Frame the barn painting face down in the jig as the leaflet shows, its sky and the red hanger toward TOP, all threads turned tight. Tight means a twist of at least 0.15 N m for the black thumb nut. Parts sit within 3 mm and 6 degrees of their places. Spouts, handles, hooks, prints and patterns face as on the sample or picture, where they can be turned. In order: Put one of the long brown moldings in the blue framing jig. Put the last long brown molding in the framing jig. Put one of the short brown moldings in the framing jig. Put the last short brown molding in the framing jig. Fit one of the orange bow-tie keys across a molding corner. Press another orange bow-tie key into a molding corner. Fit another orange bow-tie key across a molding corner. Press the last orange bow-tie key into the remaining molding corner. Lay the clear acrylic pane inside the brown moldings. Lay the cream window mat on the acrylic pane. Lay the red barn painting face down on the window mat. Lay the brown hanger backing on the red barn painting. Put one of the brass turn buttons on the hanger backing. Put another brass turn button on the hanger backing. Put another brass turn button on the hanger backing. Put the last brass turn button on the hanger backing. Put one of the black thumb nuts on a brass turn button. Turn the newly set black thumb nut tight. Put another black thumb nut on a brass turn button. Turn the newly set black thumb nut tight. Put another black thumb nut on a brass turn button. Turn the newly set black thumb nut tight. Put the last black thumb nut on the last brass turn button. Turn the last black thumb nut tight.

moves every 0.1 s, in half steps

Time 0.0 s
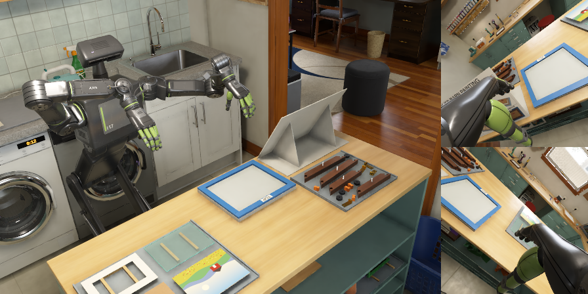C531 R421703612500600500571500429096t515488623i521606624m504606625r487607622l472604602e335641595 L508704666500600500430500572096t515512623i521394624m504394625r487393622l472396602e483704741

R496498500 L496498500
R496492500 L496492500
R498480500e502482500 L496478500e500482498
R498464500e502464500 L496462500e500464500
R498450500e500454500 L498448500e500454498
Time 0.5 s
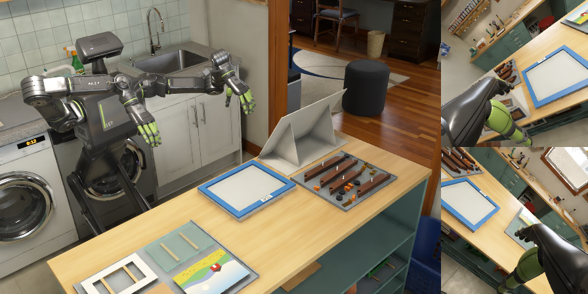C531 R421697612500600500571500429096t515488623i521606624m504606625r487607622l472604602e335638595 L508698666500600500430500572096t515512623i521394624m504394625r487393622l472396602e483700741

R496448500e498456500 L498446500e502454496
R496450500e500458500 L496450500e500456496
R496456500e500460500 L496456500e500458498
R496460500e502462500 L496460500e500460500
R496464500e502464498 L498464500e500464502
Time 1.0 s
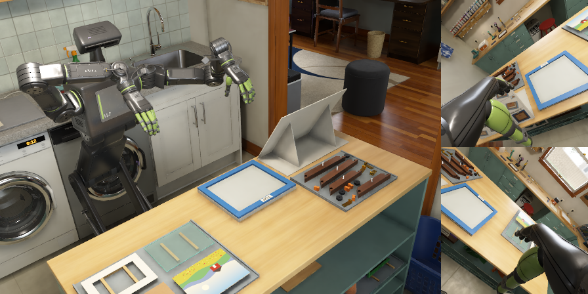C531 R421685612499600500571500429096t515488623i521606624m504606625r487607622l472604602e335626595 L508686666500600500430500572096t515512623i521394624m504394625r487393622l472396602e484689740

R496474500e504466496 L498474500e498470504
L496488500
L496496500
hold
hold
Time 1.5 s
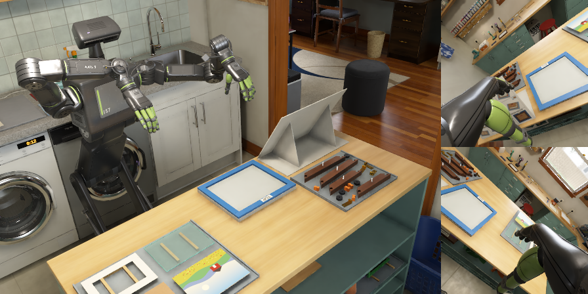C531 R421683612499600500571500429096t515488623i521606624m504606625r487607622l472604602e335622594 L508684666500600500430500572096t515512623i521394624m504394625r487393622l472396602e483685741

hold
hold
R498498500i501500500r500495501
Rm501500500r500472499l501485506
Ri502500500m502500500r501440477l505454502
Rr502442452l507437477
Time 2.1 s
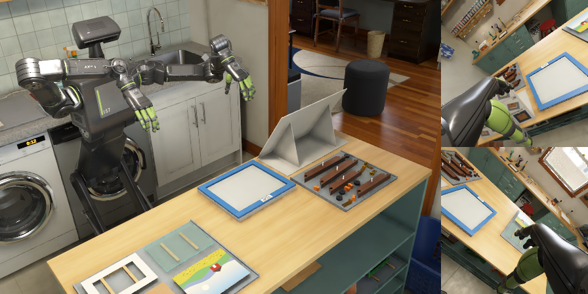C531 R421683612499600500571500429096t515488623i522605624m505606625r485572618l473584609e335622595 L508684666500600500430500572096t515512623i521394624m504394625r487393622l472396602e483685741

Rr505468448l506454454
Rr502494469l504483458
Rr500500490l501499481
Rr500500498l500502495
Rr500500498l501500498 B501500501
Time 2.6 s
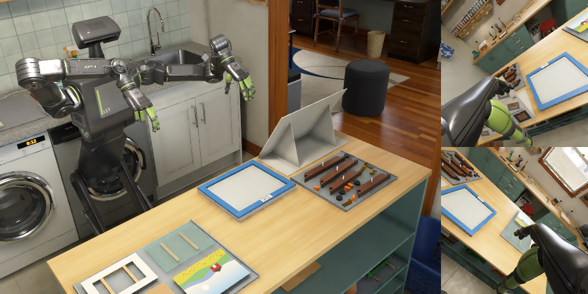C531 R421683612499600500571500429096t515488623i523606624m506606625r490540568l478538562e335622595 L508684666500600500430500572096t515512623i521394624m504394625r487393622l472396602e483685741

B505502507
Rl500500498 B510506516
B517510526
B523513535
B529516544
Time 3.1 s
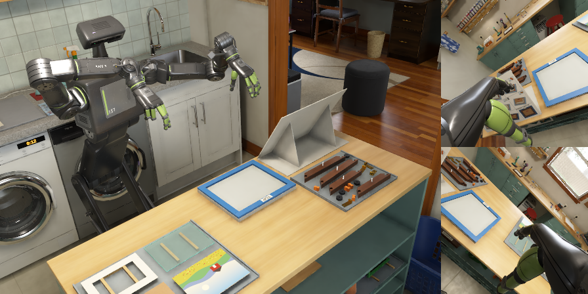C531 R434683614500600500575500434096t515488623i523606624m506606625r490540566l478539560e350622591 L517684675500600500426500567096t515512623i521394624m504394625r487393622l472396602e487685747

B533520552
B538523559
B542526565
B545528570
B547530575
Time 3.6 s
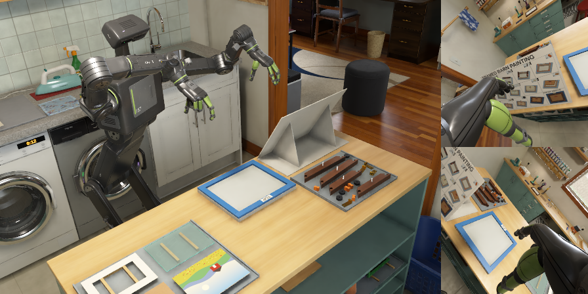C531 R475683628500600500588500453096t515488623i523606624m506606625r490540566l478539560e398622587 L542684706500600500412500548096t515512623i521394624m504394625r487393622l472396602e497685770

B550531579
B551532581
B552532582
B552533582
B551532581
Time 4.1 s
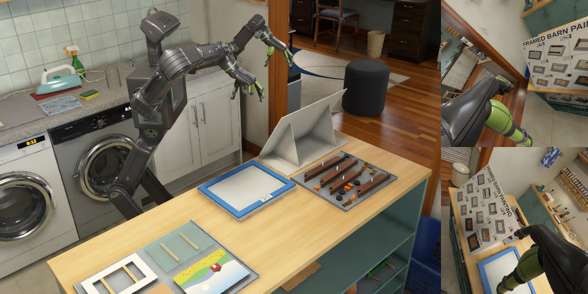C531 R523683661500600500598500481096t515488623i523606624m506606625r490540566l478539560e462622599 L564684755500600500402500520096t515512623i521394624m504394625r487393622l472396602e501685803

B549531578
B548530575
B545528571
B541525565
B538523559
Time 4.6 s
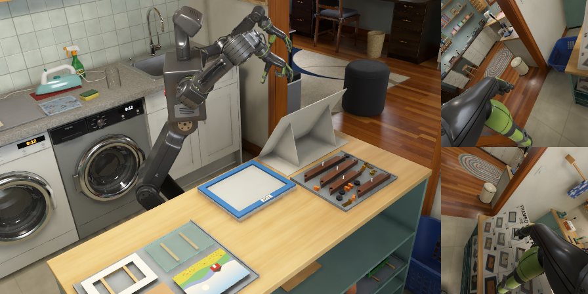C531 R553683699500600499600501507096t515488623i523606624m506606625r490540566l478539560e513622625 L570684800500600500400500495096t515512623i521394624m504394625r487393622l472396602e496685833

B533520551
B528517544
B523513535
B517509526
B511505517
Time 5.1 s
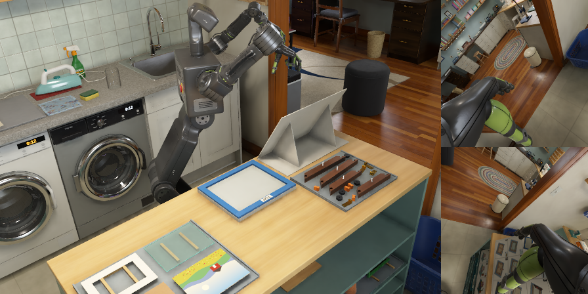C531 R568683729500600499597500524096t515488623i523606624m506606625r490540566l478539560e539622645 L567684831500600499403500477096t515512623i521394624m504394625r487393622l472396602e490685848

hold
hold
hold
hold
hold
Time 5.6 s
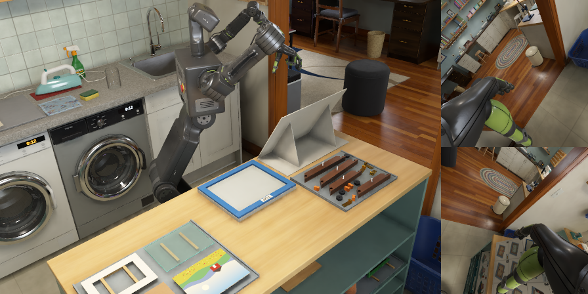C531 R568683730500600500597500525096t515488623i523606624m506606625r490540566l478539560e541622647 L566684832500600500403500476096t515512623i521394624m504394625r487393622l472396602e489685849

hold
hold
hold
hold
hold
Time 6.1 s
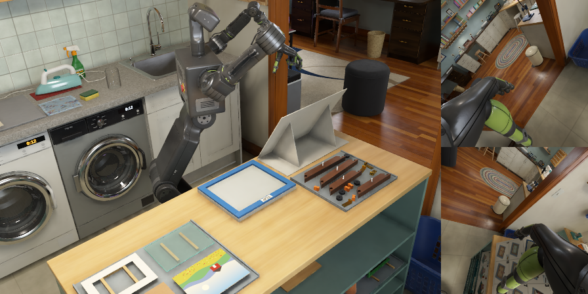C531 R569683730500600499597500525096t515488623i523606624m506606625r490540566l478539560e541622647 L566684833500600500403500476096t515512623i521394624m504394625r487393622l472396602e489685849

R507498474500506500500t500504501i500494501m500495500
R519498449500514500500t500512501i500485501m500488500
R530496421500520500500i500486501m500488500
R537496399500526500500t500513500i501489500m500488500e480520432
R541496387500530500500t500512500i501489500m500488500e476524427
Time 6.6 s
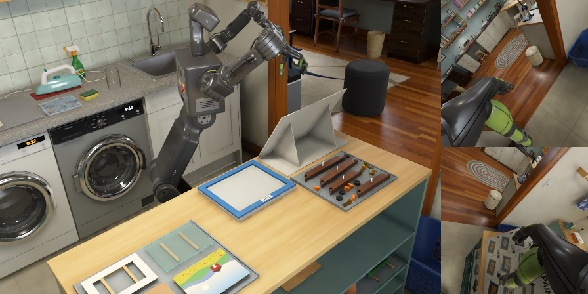C531 R575683715500600500599500511075t515501624i523590626m506593625r490540566l478539560e538625636 L566684833500600500403500476096t515512623i521394624m504394625r487393622l472396602e489685849

R541496385500530500500t500513500i500489500m500488500e474528429
R541496385500530500500t500513500i500489500m500488500e476534435 L498498498
R543496385500530500500t500511500i500495500m501489500e476538439
R543496387498530500500t500503500i500495500m501495500e484548442
R543496387498530500500t500502500m500496500e487552448
